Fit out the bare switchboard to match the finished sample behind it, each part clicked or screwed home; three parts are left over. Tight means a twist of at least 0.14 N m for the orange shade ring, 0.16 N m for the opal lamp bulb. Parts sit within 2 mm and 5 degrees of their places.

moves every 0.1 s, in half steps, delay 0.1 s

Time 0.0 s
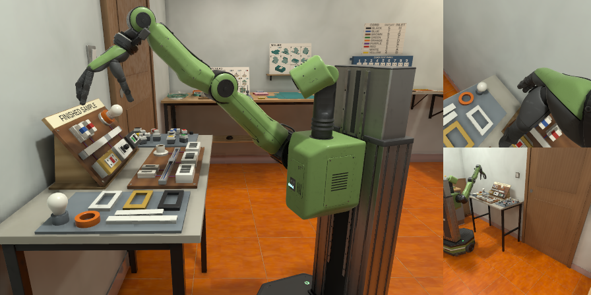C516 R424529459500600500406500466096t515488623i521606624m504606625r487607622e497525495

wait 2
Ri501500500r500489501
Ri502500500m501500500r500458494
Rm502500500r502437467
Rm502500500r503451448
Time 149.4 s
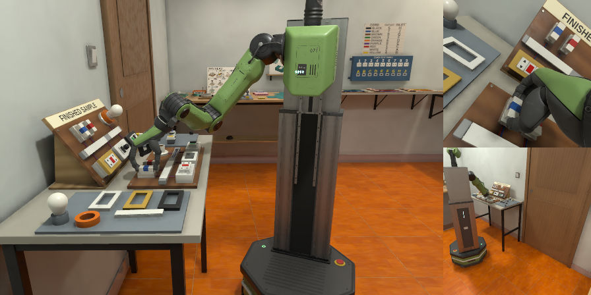C516 R437589495499600498400499500040t515519624i523574625m506574625r489543556e486564563

R500494500
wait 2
R500498500t501515497i499493498m500493498
R500500500t500501500i500500501m500499500
Rt500499500i500502500m500502500
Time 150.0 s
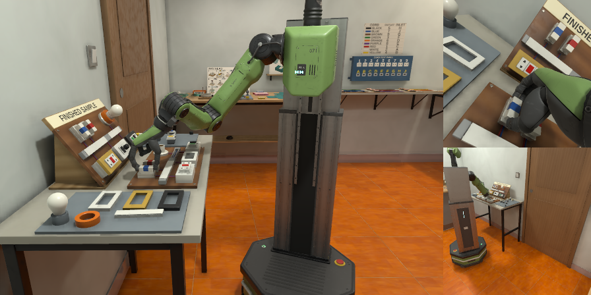C516 R436589495500600499400500500041t515518624i523574625m506574625r489543556e485564563

R500492500t500498500i500503500m500503500
R502464499501500502500t500497500i500503500m500503500
R502434499502500503500t500496500i500504500m500504500r500499502
R502426499502502503500t500497500m500502500r501498506
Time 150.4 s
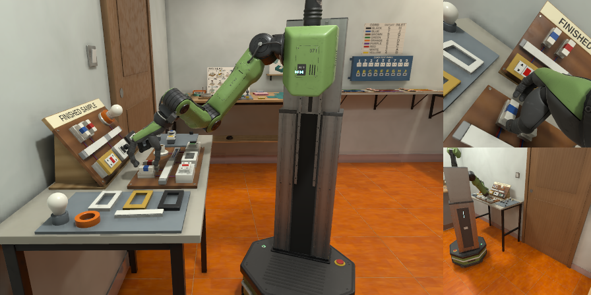C516 R437584495499600499400499500048t515515624i523578626m506578625r489543556e485563562

R502434499t500499500m500501500r501497507
R500460500r500498506
R500486500502500499500r500500504
Rr500500503
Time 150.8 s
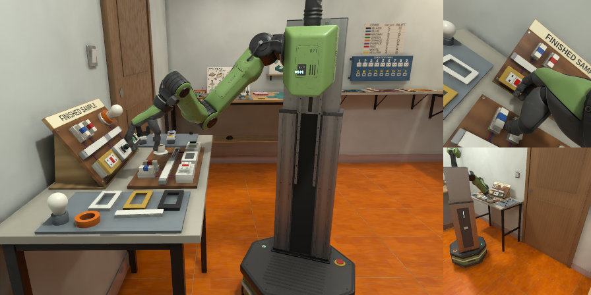C516 R437572495497600500400497501052t515513624i523580626m506580625r490540563e481559558

hold
Rr500500501
B496500505
B490500515
B483500528
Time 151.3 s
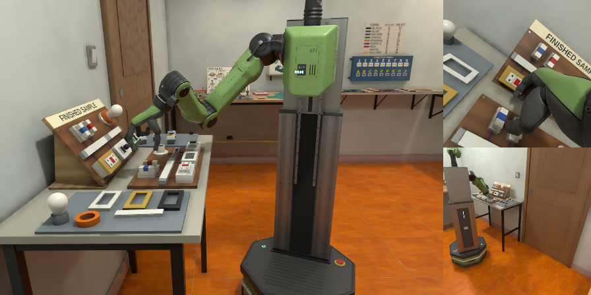C516 R437572495498600501400498500052t515513624i523580626m506580625r490540566e481559558

B476499539
R503498501 B469499549
B463498556
Rt500501500 B458498564
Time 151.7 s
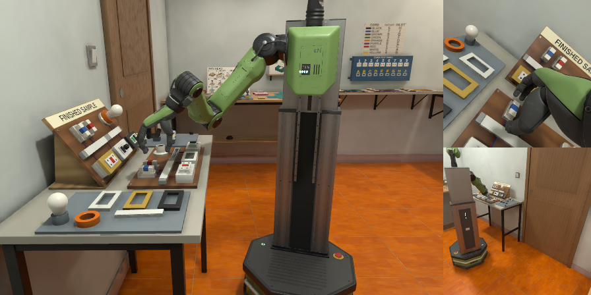C516 R449572489498600501401498490052t515513624i523580626m506580625r490540566e487559556

R501498502 B454497570
B451496575
R502500499 B449496577
B448496578
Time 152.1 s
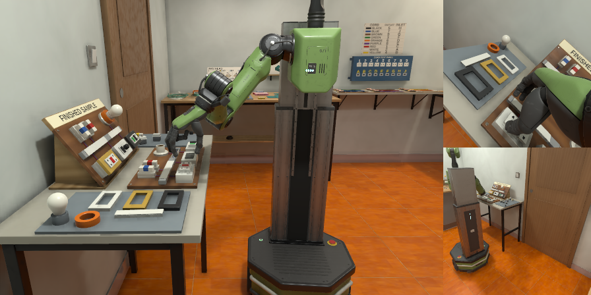C516 R475572482498600500405498469051t515514624i523580626m506580625r490540566e497559555

B449496578
B449496577
B450496573
B454497568
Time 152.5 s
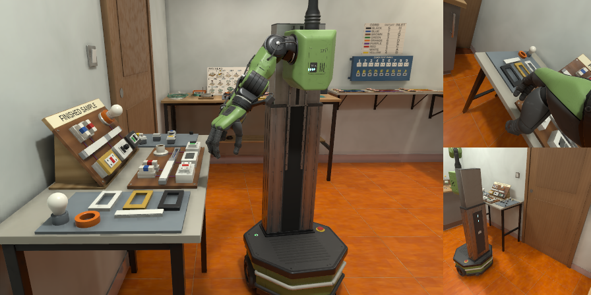C516 R506572480498600499415498447051t515514624i523580626m506580625r490540566e510559557

B458497562
B463497555
B469498546
B475498535
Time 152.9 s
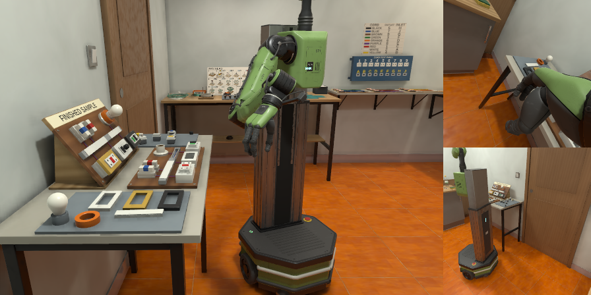C516 R530572484498600499427498432051t515514624i523580626m506580625r490540566e519559560

R499500498 B482499525
B489499515
R499502498
B500499498
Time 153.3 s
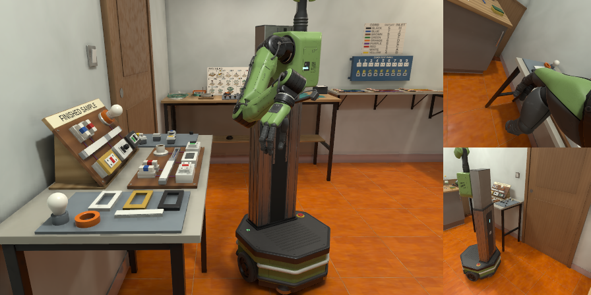C516 R540572488498600499433498426051t515514624i523580626m506580625r490540566e522559563

B501499491
B500499484
B500499476
R498498501 B500499469
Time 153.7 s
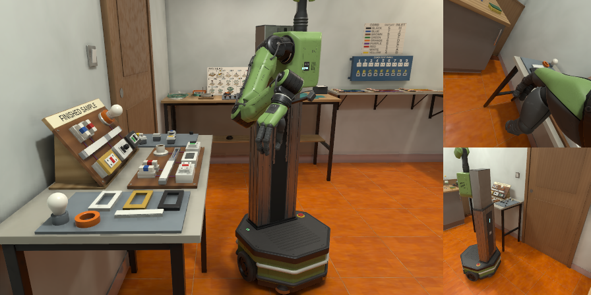C516 R535572489498600499431498428051t515514624i523580626m506580625r490540566e520559564

R498500501 B500499462
R498500501500500500500 B500499456
R498500501 B500499450
B500499445
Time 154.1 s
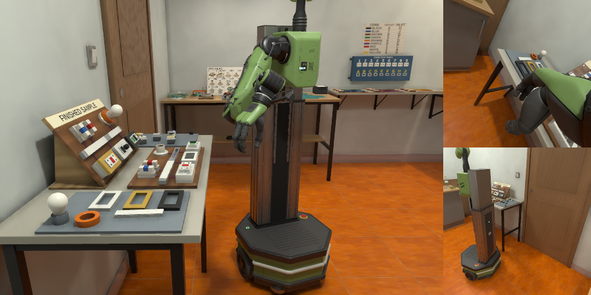C516 R518572495497600499423498436051t515514624i523580626m506580625r490540566e511559572

B500499439
B500499434
B499499430
B499499427
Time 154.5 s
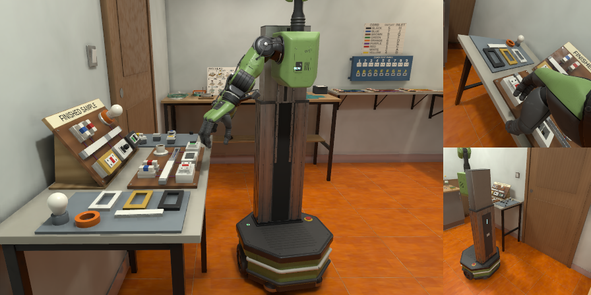C516 R491572509497600500413498451051t515514624i523580626m506580625r490540566e498559586

B499499423
B500499421
R498500501 B500499419
B499499418
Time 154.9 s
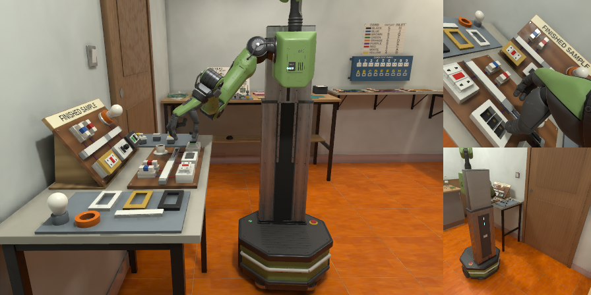C516 R461572534497600500404498473051t515514624i523580626m506580625r490540566e486559607

B499499417
B499499416
B499499416
R501500502500500500500 B499499417
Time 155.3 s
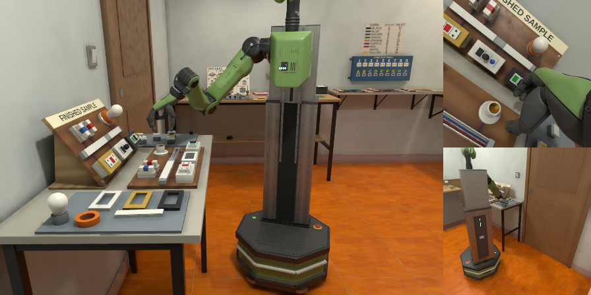C516 R436572568497600501400497498051t515514624i523580626m506580625r490540566e478559632

R501498502 B499499418
B499498421
B499498423
B499498427
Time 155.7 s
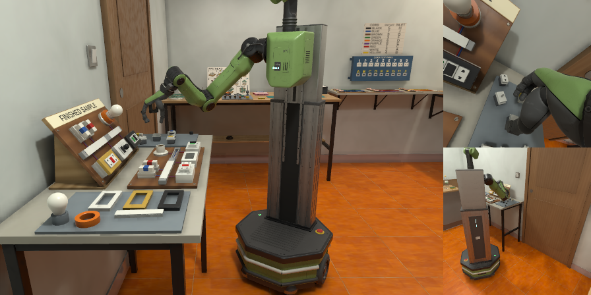C516 R420572606498600502403497522051t515514624i523580626m506580625r490540566e477559658

B499498431
R502500499 B499498435
B499498440
B499498445
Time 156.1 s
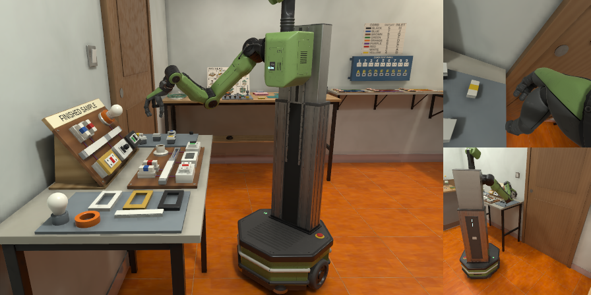C516 R415572642498600502410498543051t515514624i523580626m506580625r490540566e482559680

B499498451
B499498457
B499498463
R499500498 B499498469
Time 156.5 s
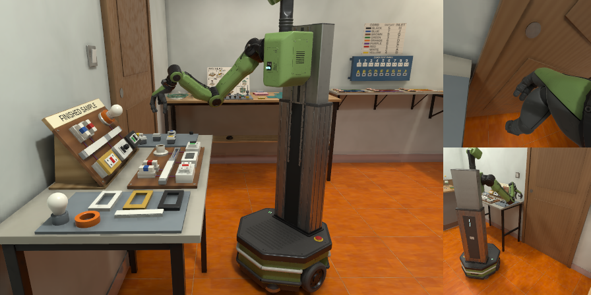C516 R416572667498600502417498556051t515514624i523580626m506580625r490540566e488559695

B498498476
B498498484
R501498497 B498498490
hold
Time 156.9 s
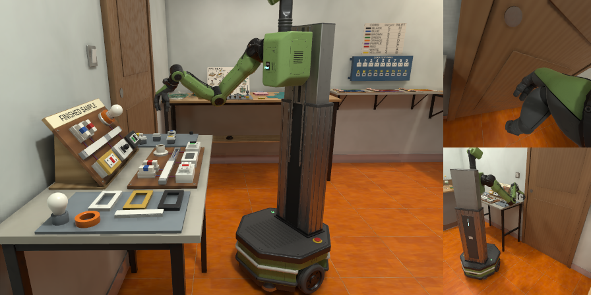C516 R418572679499600502422498562051t515514624i523580626m506580625r490540566e491559702

hold
hold
R489498473496492501500t500505500i500495500m500496500 B500500500
R476498444491482501500t501511499i500494499m500495499r500500499
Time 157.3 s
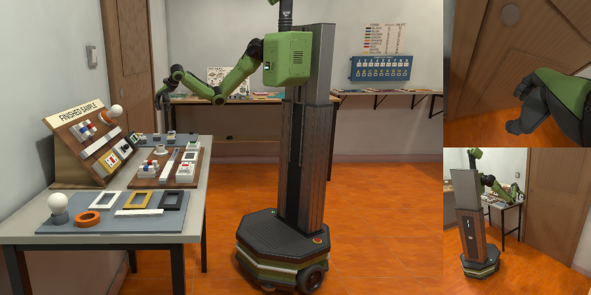C516 R418572680499600502422498562051t515514624i523580626m506580625r490540566e492559702

R467498420490474500500t500503500i500497500m500497500r500500501
R465498406488468501500t501510499i500494499m500494499r500500499
R463496397488466501500t500497500i501500500m500500501r500500501
R462496395491464501500i500501500
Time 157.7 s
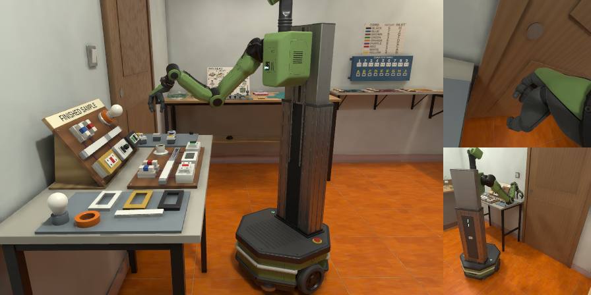C516 R412572664499600494412502547038t515522624i523574625m506574625r490540566e488560690

R463496392492462503500t500495501
R463498392495462503500t500498501m500501500
R463496392498460504500
R464496391499458506500
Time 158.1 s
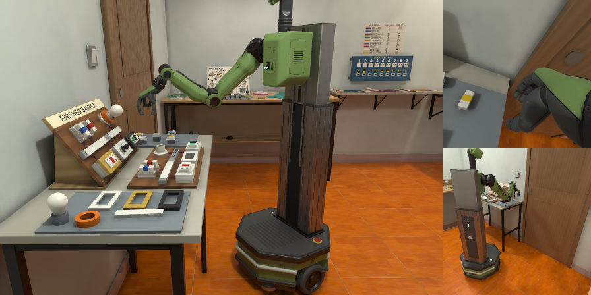C516 R403571641501599489402503521042t515518624i523575625m506575626r490540567e484558673

R463496389502458506500
R463496389506456505500
R464496394509456506500
R468496401511458505500
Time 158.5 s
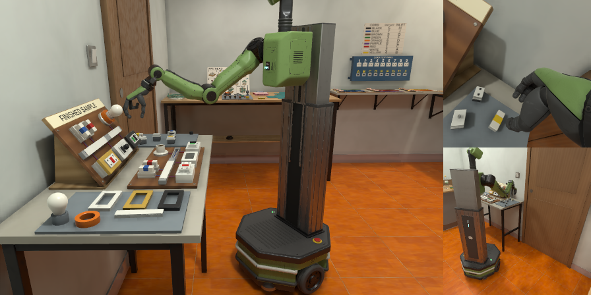C516 R395570618501600492401500489042t515518625i523575625m506575626r490540567e480549656

R476496419511464505500
R484496441509472503500
R491498470506486501500
hold
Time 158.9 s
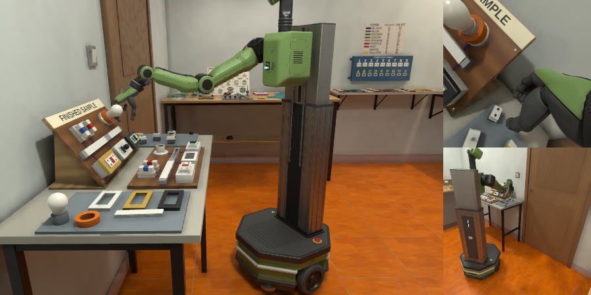C516 R390569600500600500407500462042t515518625i523575625m506575626r490540567e475535644

R500502500500500500500
hold
hold
R499532496498500501500
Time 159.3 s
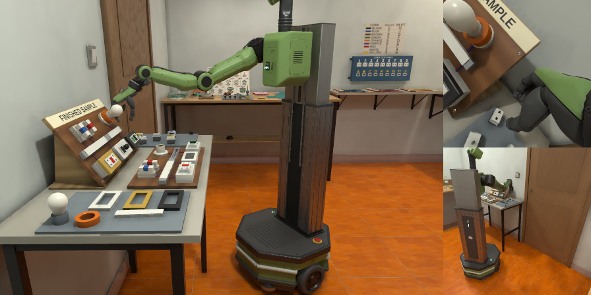C516 R389569599500600501408500460042t515518625i523575625m506575626r490540567e475533643

R499564491
R500578493497500499500
R498572494
R501558497
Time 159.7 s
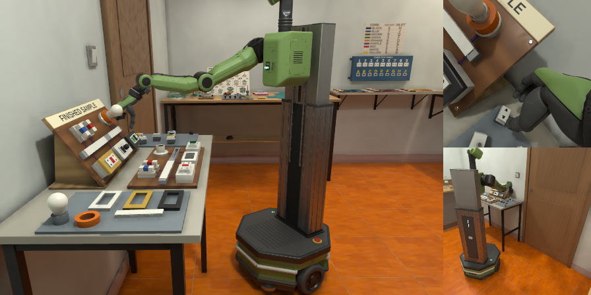C516 R389580597500600500408500460042t515518625i523575625m506575626r490540567e476534643

R502536499
R500516500
hold
hold
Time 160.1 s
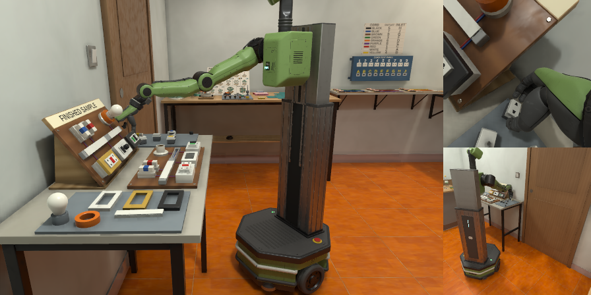C516 R389589597500600499408500460042t515518625i523575625m506575626r490540567e475533643

hold
Rt500509500i500492500m500491500
Rt500505499i500498500m500497499r500500499
Rt501519495i499491498m500491497r500500497
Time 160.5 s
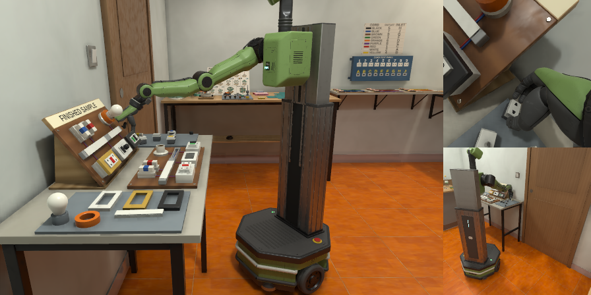C516 R389589597500600499408499460033t515523625i523571625m506571626r490540567e475533643

Rt500504500i500495500m500495500r500500499
Rt500501500i500499500m500499500
Rt501518495i499491498m500492497r500500499
Rt504535486i498485495m499485493r500500497
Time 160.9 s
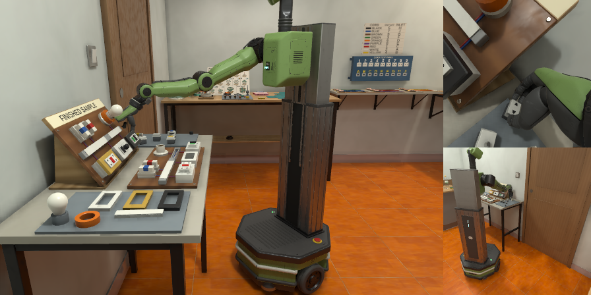C516 R389589597500600499408499460029t515525624i523569625m506569625r490540565e475533643

Rt505540481i498480493m499481491
R500484500m499481492r500500497
R499452498t505539482i498478493m500479492r500500497
R502434506498504504500
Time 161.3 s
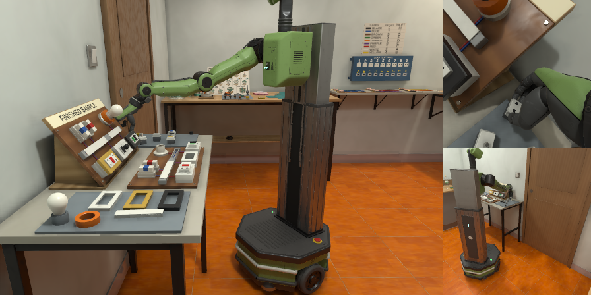C516 R389587597500600499408499460025t516528623i523569625m506569624r490540561e476534643

R510434518493508507500t504538483i498479493m499480492r500501497
R518444529491510508500t503534486i498482495m499483493
R528462544491514508500t503530488i499485495m499485494r500501498
R543486560490518510500t502528490i499486496m500486495r500501498
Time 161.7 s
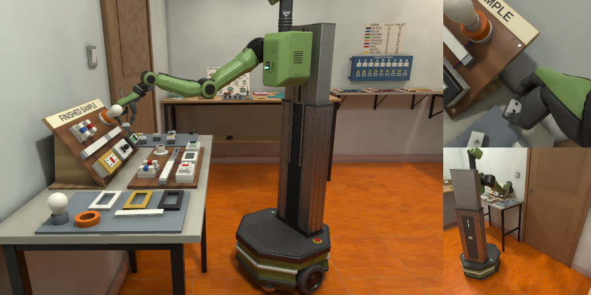C516 R391573601493600494406492466026t516528624i523569625m506568625r490541558e479542646

R551500567488520508500t502526491m499487495
R547502565490518507500t502525491i498487496r500501499
R541502557493516505500t502524492i498488497m499488496r500501499
R525504534t502525492
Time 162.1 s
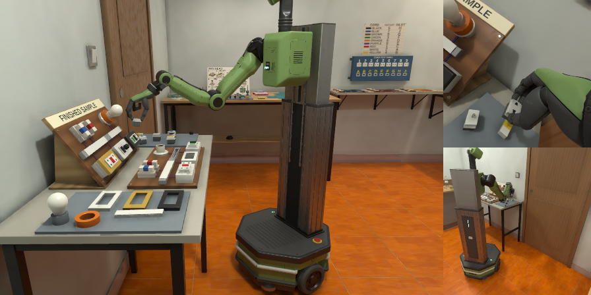C516 R401572615486598488403484480026t515527624i523568625m506568625r490542556e488558658

R508502512t503528490i499486496m500486495
hold
hold
hold
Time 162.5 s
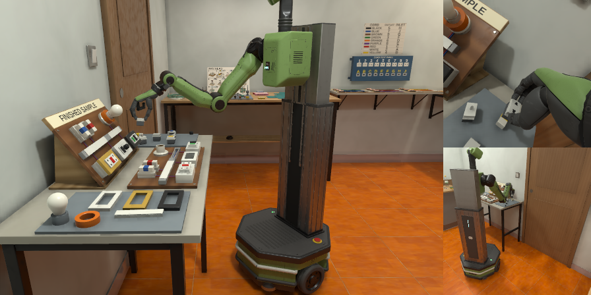C516 R403572618485598488403483483026t516527624i524568625m507568625r490543556e491562662

B500500499
B500500491
B500500474
R501500502 B500500456
R501500504 B500500446
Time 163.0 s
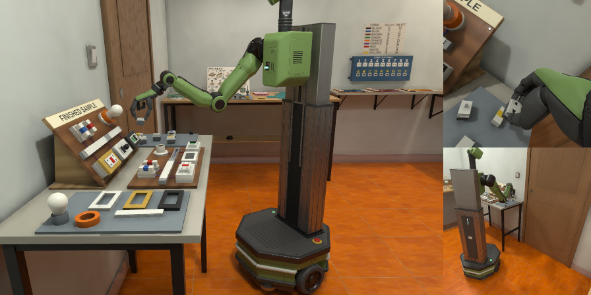C516 R402572624485598489402484486026t516527624i524568625m507568625r490543555e491562665

R501500504 B500500446
B500500455
R501500497 B500500470
B498500488
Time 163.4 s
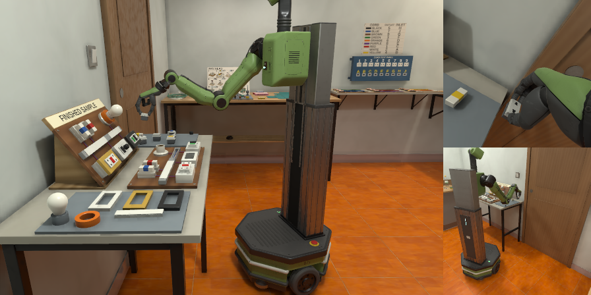C516 R401572652483598491401484501026t516527624i524568625m507568625r490543555e495562679

R499500496 B488500499
B473500502
B459500499
B450500496
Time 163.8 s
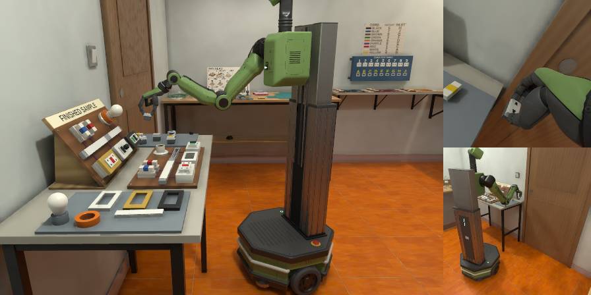C516 R405573656484598491401484503026t516527624i524568625m507568625r490543555e500562682

B448500496
B453500497
B464500498
B479500499
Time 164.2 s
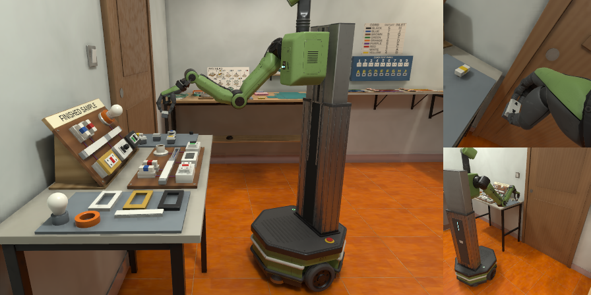C516 R426572664483598491401483503026t516527624i524568625m507568625r490543555e521562689

B493500501
B500500509
B501500520
B500500531
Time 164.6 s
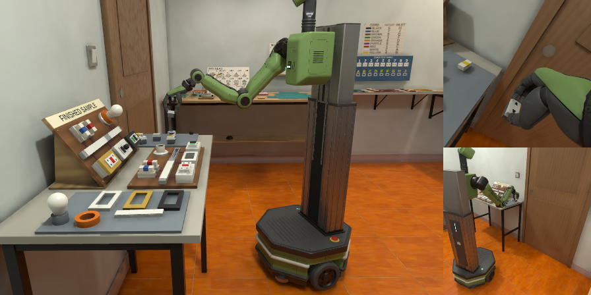C516 R431572665483598491401483503026t516527624i524568625m507568625r490543555e526562691

R503496498 B500500540
B500500547
B500500555
R499500498 B500500562
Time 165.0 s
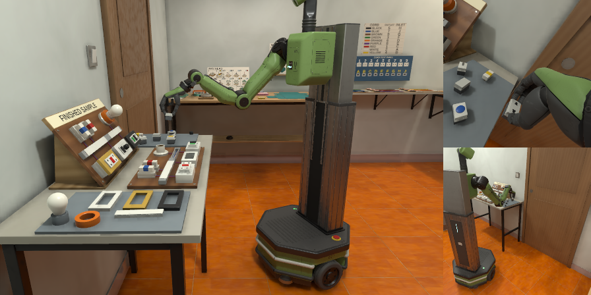C516 R432572645484598489402484492026t516527624i524568625m507568625r490543555e523562681

B500500567
B500500572
R502500499 B501500576
B501500579
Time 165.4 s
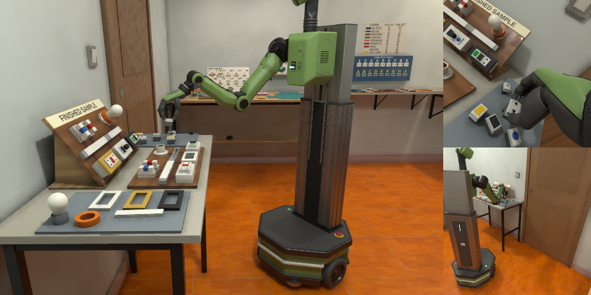C516 R438572609487598486405484472026t516527624i524568625m507568625r490543555e520562662

B500500580
B500500580
B500500580
B500500578
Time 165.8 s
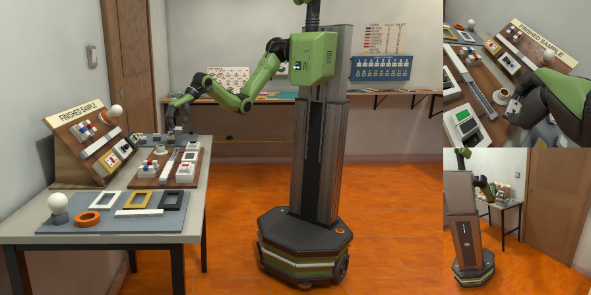C516 R455572568491598484415484450026t516527624i524568625m507568625r490543555e522562640

B500500574
B501500568
B501500563
Rt504528490i498486496m499486494 B500500556
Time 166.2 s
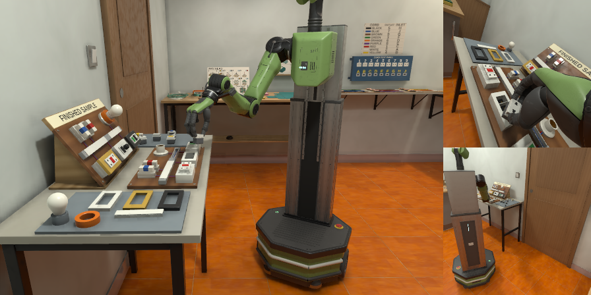C516 R479572535495598482428484433026t516527624i524568625m507568625r490543555e528562620

R500500500 B500500548
B500500539
B500500531
R500500500t503529489i498485496m499486494 B500500521
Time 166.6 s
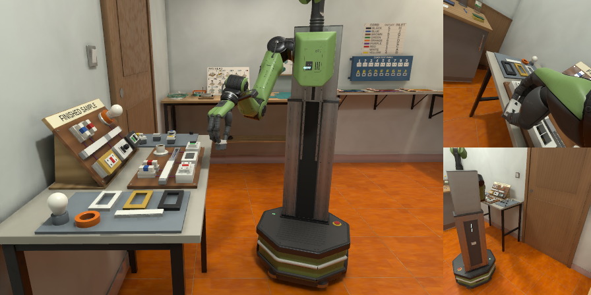C516 R499572517497598481439484423026t517527624i524568625m506568625r490543555e535562608

R498500501 B500500511
hold
R499500503
Rt502530488
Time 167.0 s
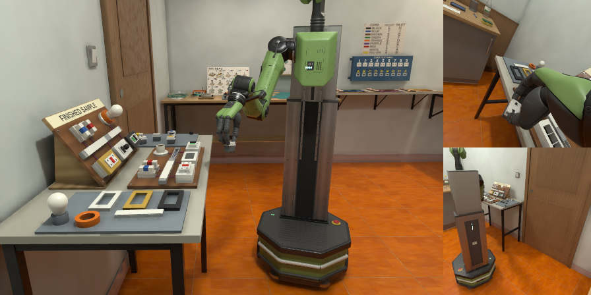C516 R505572512498598481442484420026t517527624i523569625m506568624r490543555e537562605

hold
hold
R480500528502512496500
R459500557505528489500
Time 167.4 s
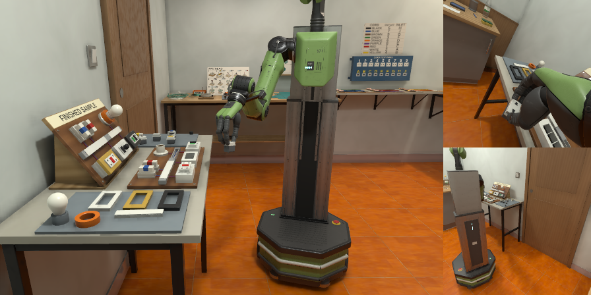C516 R504572513498598481441484421026t517527624i523569625m506568624r490543555e537562605

R443498580505538487500
R434498591507544488500t501529489
R430500599509548492500
R430500603510550493500
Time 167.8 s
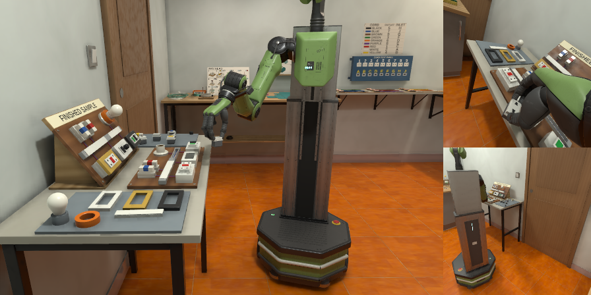C516 R492572531502599486419493442026t517527624i523569625m506568624r490543555e528563614

R433500604509550496500
R434498606512548499500
R437498606513546501500t501528490m500486495
R443502602512544504500
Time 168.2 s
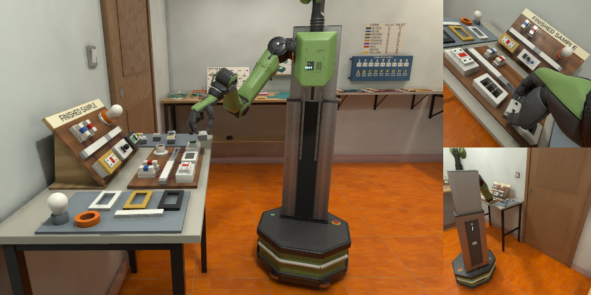C516 R477572554500600492403498474026t517527624i523569625m506568625r490543555e517561626

R458514577509534503500
R473526550507520503500
R486520526504510502500
Rt501527490i499486496m499487495
